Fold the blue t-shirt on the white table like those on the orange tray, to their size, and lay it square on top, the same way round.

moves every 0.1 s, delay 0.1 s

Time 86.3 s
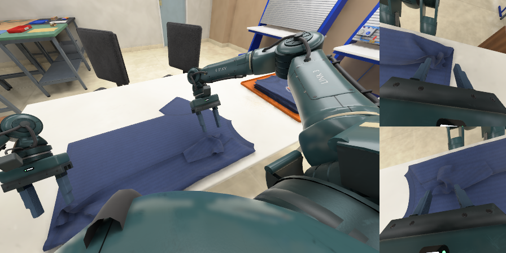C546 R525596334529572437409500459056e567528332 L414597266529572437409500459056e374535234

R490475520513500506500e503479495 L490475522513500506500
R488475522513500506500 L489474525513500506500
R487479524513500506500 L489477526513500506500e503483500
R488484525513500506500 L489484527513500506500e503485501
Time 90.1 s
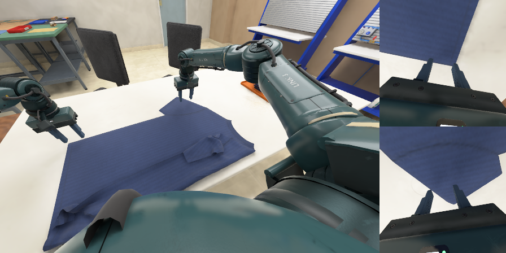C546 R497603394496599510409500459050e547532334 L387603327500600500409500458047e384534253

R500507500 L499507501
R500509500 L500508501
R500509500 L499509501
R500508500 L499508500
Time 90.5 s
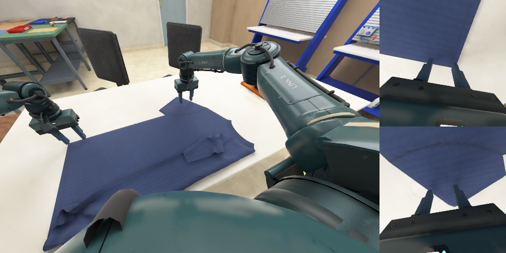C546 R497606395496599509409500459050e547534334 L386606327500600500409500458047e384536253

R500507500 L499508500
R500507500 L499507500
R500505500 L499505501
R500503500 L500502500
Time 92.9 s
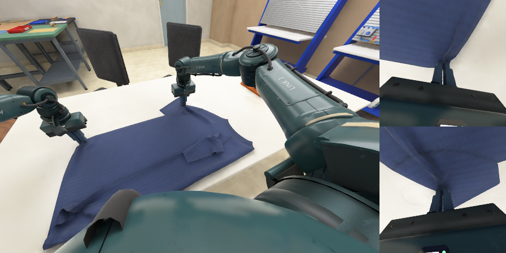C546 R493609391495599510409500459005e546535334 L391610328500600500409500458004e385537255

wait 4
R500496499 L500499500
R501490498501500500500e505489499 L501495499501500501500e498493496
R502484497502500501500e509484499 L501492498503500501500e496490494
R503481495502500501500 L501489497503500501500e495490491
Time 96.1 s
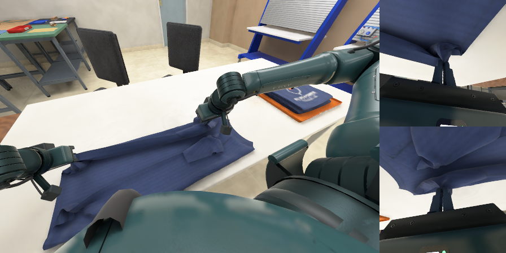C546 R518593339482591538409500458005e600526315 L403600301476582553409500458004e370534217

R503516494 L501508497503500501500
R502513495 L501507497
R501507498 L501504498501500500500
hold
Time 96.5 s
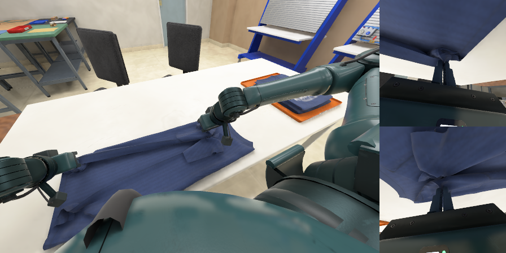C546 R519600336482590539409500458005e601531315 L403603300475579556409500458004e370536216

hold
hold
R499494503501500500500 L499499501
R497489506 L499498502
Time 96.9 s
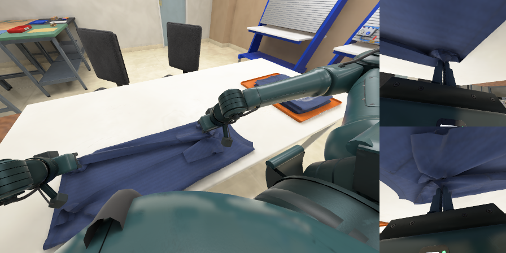C546 R519600336482590539409500458005e601531315 L403603300475579556409500458004e370536216

R496486508 L499496502
R496485510 L499496503
R495484512501500500500 L498496503e502494504
R494485514 L499497503e501495503
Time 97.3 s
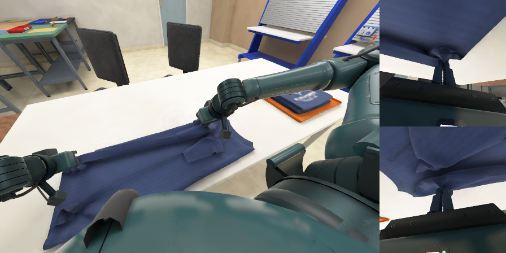C546 R517594340481590540409500458005e601529315 L403602301475579556409500458004e370536216

R493487517502500501500 L499497503
R492490519 L498498503
R492493518502500501500 L498498504
R494496514503500501500 L499499503
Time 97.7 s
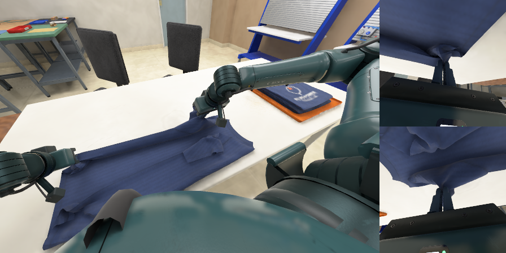C546 R514589347481589542409500458005e598526316 L402601302474579556409500458004e370534217

R498502505504500502500 L500500501
R502510497503500502500 L501502499
R504516493503500501500 L501504498
R504518492503500501500e502505499 L501506497
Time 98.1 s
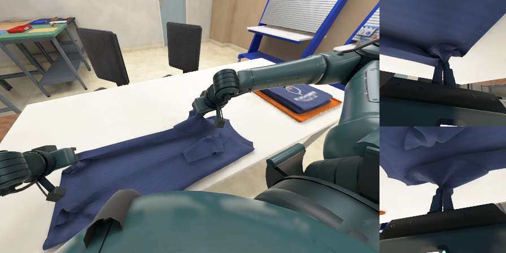C546 R513591349479586546409500458005e598527317 L402601303475579556409500458004e370534217

R503517493503500502500 L501506497
R503514495503500502500 L501504498
R502513495502500501500 L501504499
R501510496502500501500 L501504499
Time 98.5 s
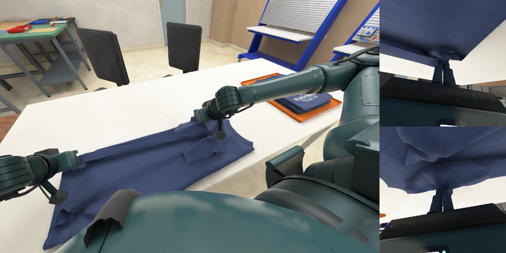C546 R515598346477583550409500458005e599530316 L402603302475579556409500458004e370535217

R501509497 L500503499
R501507499501500500500 L500502498
R501504500501501500500
hold
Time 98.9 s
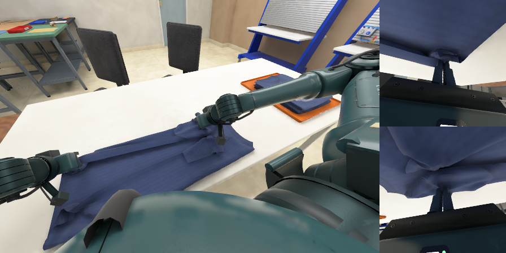C546 R515601345476582552409500458005e599533316 L403604301475579556409500458004e370536217

hold
hold
R499495501 L500498501499500500500
R499489502498500499500 L500496502
R498485503497500499500 L499494503498500499500
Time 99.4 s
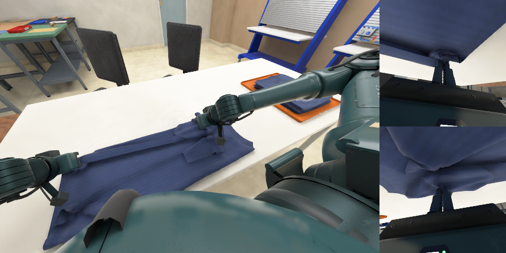C546 R515601345476582552409500459005e599532316 L403604301475579556409500458004e370535217

R497483504497500499500 L499492503497500499500
R497482506497500498500 L498491503497500499500
R496481508497500498500 L498492504498500499500
R495481509497500498500 L498492505497500498500
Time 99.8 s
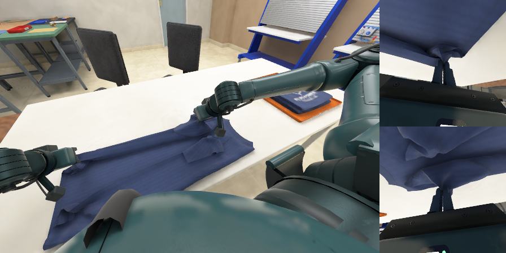C546 R514594347478585548409500459005e599529316 L402601302475581553409500458004e370533218

R494481510497500499500 L498491505497500498500
R494483512496500499500e491487503 L497492505497500498500
R492483514496500498500 L497492507496500498500
R489484519496500498500 L496492509496500498500
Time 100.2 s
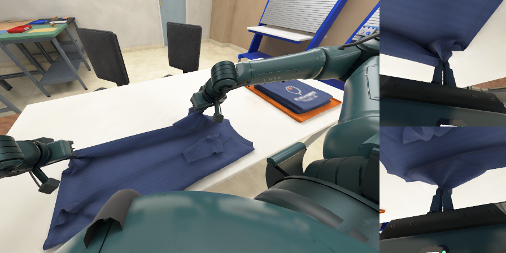C546 R512586351480588544409500458005e596524317 L401597304478584549409500458004e370531219

R487486524496500498500 L496492510496500498500
R486487528495500498500 L495493511495500498500
R486488528496500498500 L495494512495500498500
R489491522497500499500 L496495510497500498500
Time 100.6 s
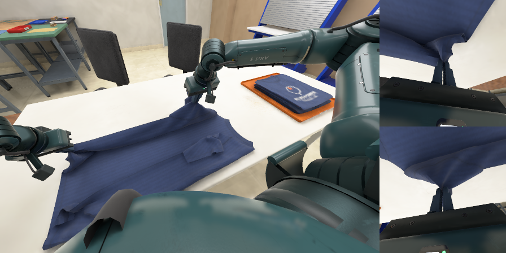C546 R507579361483591537409500458005e588520322 L399594309480588543409500458004e371528223

R493495513 L497497506498500499500
R499501502 L499499501500500500500
R504506492502500500500 L501502497501500501500
R509511484503500501500 L502504494502500501500e499499495
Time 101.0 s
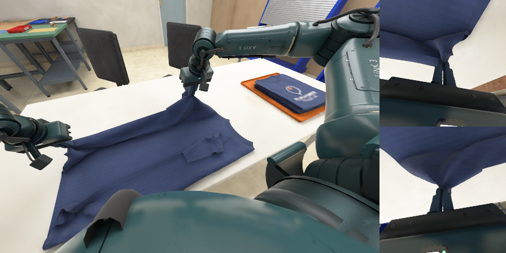C546 R504577367484592534409500458005e583519324 L398593312482590540409500458004e372527225

R511513479503500501500 L503505493503500502500
R512514479502500501500 L504505492504500502500
R511514479502500501500e516504492 L504506492503500501500
R511515479503500501500 L503506492503500501500
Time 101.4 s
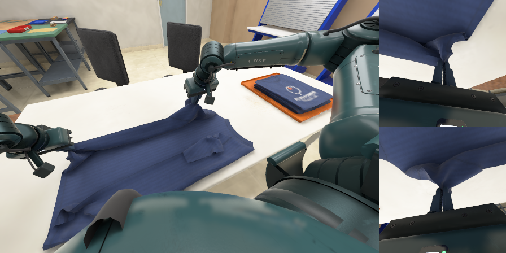C546 R508582359482591538409500458005e589522321 L399595309479587544409500458004e371528223

R511514480503500501500 L503506492504500502500
R511515480502500501500 L504507492504500502500
R509515482502500501500 L504507492503500502500
R507514486502500501500 L503507493503500502500
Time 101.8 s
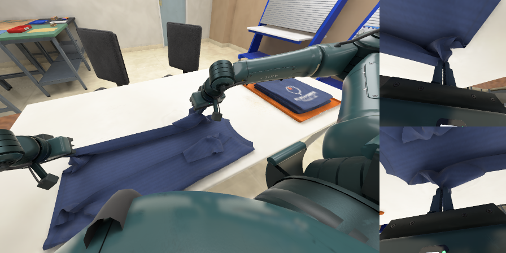C546 R512589350481589542409500458005e596525318 L401597305478584549409500458004e371530220

R507513488502500501500 L502507495503500501500
R506513490502500501500 L502506496503500501500
R504512491502500501500 L502506496502500501500
R503511492502500500500 L501507497502500501500
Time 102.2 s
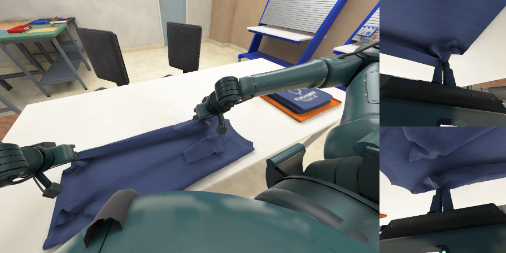C546 R515594345479587545409500458005e599529316 L402600303476582553409500458004e370532218

R503510494 L501506498502500501500
R503510495501500500500 L501505498502500501500
R503508496501500501500 L501505498
R502507497501500501500 L500505498501500500500
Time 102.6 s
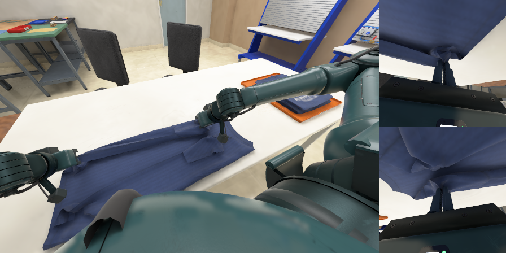C546 R516599342479586547409500458005e600531315 L402603302475580555409500458004e370534218

R501506498 L500504499
hold
L500501500500500501500
hold
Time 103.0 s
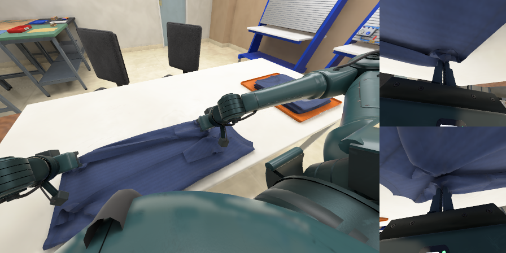C546 R517601341478585548409500458005e601532315 L403604301475579556409500458004e370535217

hold
hold
R501503499 L502501497
R501505498 L503502494
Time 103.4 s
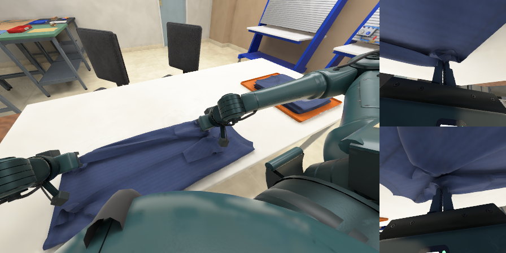C546 R517601341478585548409500458005e601532315 L403604301474579556409500458004e370535218

R502506497 L503503493
R502505497500500500511 L502504493500500500512
R503504499 L500503494
R505503501500500500524e507507495 L496502496500500500519
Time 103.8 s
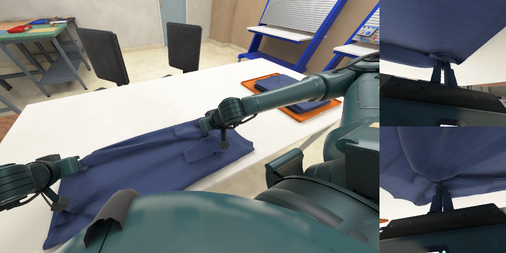C546 R518604340478585548409500458010e601533315 L404606298474579556409500458013e370536216

R506501503 L494501497
R507500503500500500517 L494500497500500500515
R506499503 L494500497
R506500503500500500513 L493500497500500500514
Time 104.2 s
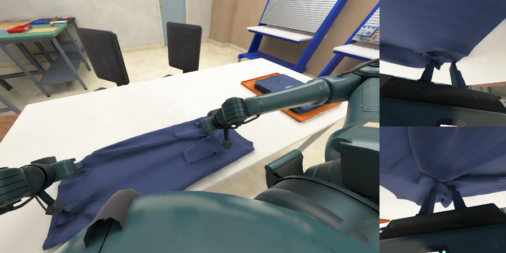C546 R520604341478585548409500458041e604535313 L401606297474579556409500458040e369537213

R506500503 L493500497
R505500502 L495500497
R504497500 L498497497499500499500
R503493497499500499500 L501493497498500499500
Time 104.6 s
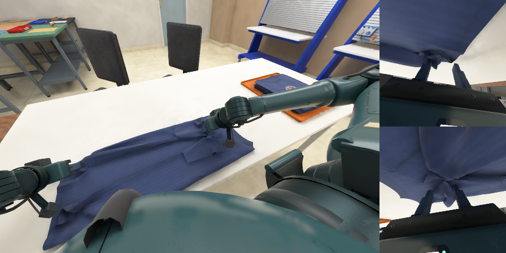C546 R523604342478585548409500458050e606536310 L399605295474579556409500458050e369537210

R502489495497500499500 L502489496497500499500
R502487494496500498500 L503487494496500498500
R502484494495500497500 L504484492494500497500
R501482495494500497500 L505482491493500497500e501488497
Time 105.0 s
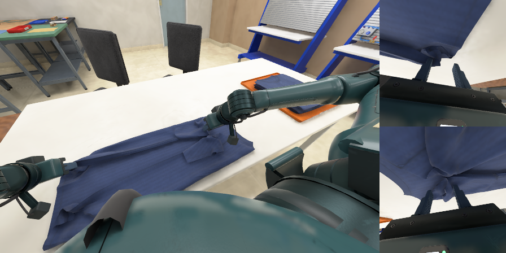C546 R524599340480588544409500458050e608535309 L400601293476582552409500458050e369535208

R501480496493500497500 L505481489492500496500e502486497
R500478497491500496500 L506479488490500495500e502487498
R497476496489500495500 L507477486487500494500
R494475496488500494500 L508476485486500493500
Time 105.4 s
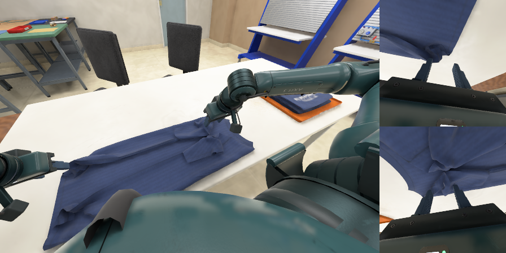C546 R524590338485593533409500458050e607532309 L402592288482590540409500458050e370530206

R492476496488500494500 L508479485486500493500
R491479496488500495500 L507482486486500494500
R490482497489500495500e479482512 L506484488486500494500
R488486499490500495500e478483512 L505487489487500494500
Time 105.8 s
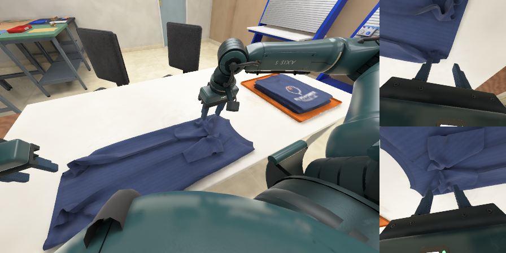C546 R521580336493598516409500458050e600525315 L405583282490597520409500458050e370525207

R486488500491500496500e478487512 L504490491489500494500
R487490501492501497500e480490510 L504492493491500495500
R489493501494500497500 L504494494492500496500
R491495501496500498500 L502496495494500497500
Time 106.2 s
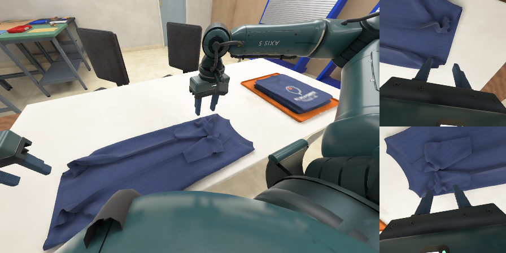C546 R515575337499600503409500459050e590518320 L407579278498600505409500458050e371522210

R494497501498500499500 L501498498496500499500
hold
L500500500500500500500
hold
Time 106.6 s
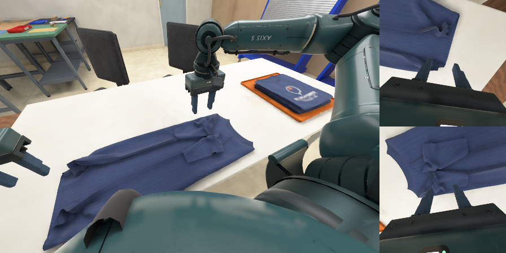C546 R513574337500600500409500458050e586517321 L408578277500600500409500459050e371521212

hold
hold
L501501500
L502501501 B500502500
L504500502 B500504500
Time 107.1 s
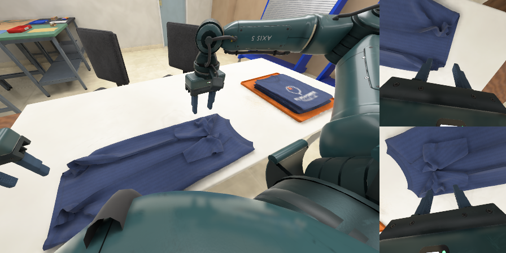C546 R513574337500600500409500458050e586517321 L408578277500600500409500458050e371522211

L504500502 B500506500
L506500502 B500507500
L507500503 B500508500
L508500504 B500509500
